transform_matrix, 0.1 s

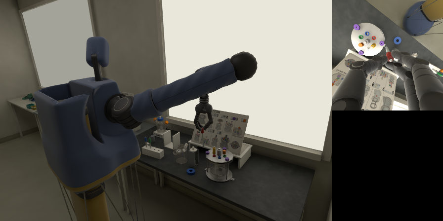R 612 -278 359, -2 3 -100, -60 80 3, 0, tips 0 -11 176, 15 19 178, -15 5 176. Base. Camera -449 -1109 954, 63 71 -33, 73 -68 -6
matrix: -0.799 -0.601 -0.018 0.612 -0.601 0.798 0.026 -0.278 -0.001 0.032 -0.999 0.359; gripper: 0.000; thumb: 0.000 -0.011 0.176; index: 0.015 0.019 0.178; middle: -0.015 0.005 0.176
base: 0.000 0.000 0.000

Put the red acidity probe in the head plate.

matrix: -0.866 -0.500 -0.017 0.620 -0.500 0.866 0.021 -0.324 0.005 0.027 -1.000 0.362; thumb: 0.000 0.001 0.170; index: 0.015 0.001 0.171; middle: -0.015 0.005 0.177
